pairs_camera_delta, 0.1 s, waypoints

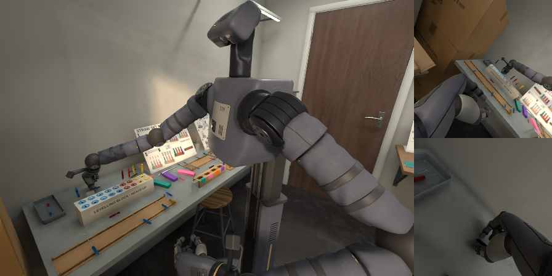R -615 271 1017, 5 91 40, -81 -20 56, 6, tips 15 32 125, 16 61 125, 7 44 74, -10 40 66, -22 40 59. L -55 292 546, -18 -8 98, 98 -10 18, 6, tips 15 -32 125, 15 -62 125, 7 -44 74, -10 -40 66, -21 -39 59. Base. Camera 603, 1 -95 -32

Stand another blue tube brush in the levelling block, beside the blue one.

R: position x=+0 y=+1 z=+1 rotation rx=-0.1 ry=+0.0 rz=+0.0 grip=-3 thumb thumb_x=+0 thumb_y=+5 thumb_z=+0 index index_x=+0 index_y=-3 index_z=+0 middle middle_x=+0 middle_y=+0 middle_z=+0 ring ring_x=+0 ring_y=+0 ring_z=+0 little little_x=+0 little_y=+0 little_z=+0 | L: position x=-1 y=+0 z=+0 rotation rx=+0.2 ry=+0.0 rz=+0.1 grip=+1 thumb thumb_x=+0 thumb_y=+0 thumb_z=+0 index index_x=+0 index_y=+0 index_z=+0 middle middle_x=+0 middle_y=+0 middle_z=-1 ring ring_x=+0 ring_y=+0 ring_z=+0 little little_x=+0 little_y=+0 little_z=+0 | base forward=+0 left=+0 turn_left=+0.0
